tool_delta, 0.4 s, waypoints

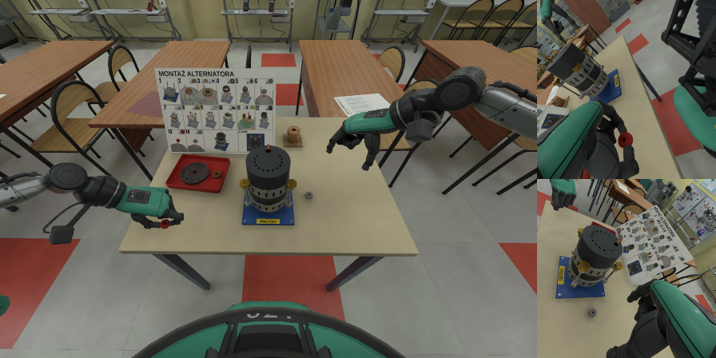R 194 336 339, 0 100 0, -79 0 61, 53, tips 15 1 125, 15 94 126, 6 43 74, -10 40 66, -21 39 60. L -265 470 223, 0 100 -1, -99 0 -16, 9, tips 18 -30 107, 18 -62 108, 7 -45 64, -10 -42 57, -22 -41 52. Base. Head 0 48. Camera 1366, 0 78 63, 100 0 0

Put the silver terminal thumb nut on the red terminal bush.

R513537577499499510475t500519500i500483500m500501501r500500500l500500500 L477437426500500500491t500498499i501505498m500500500r500500500l501500500 B500500500
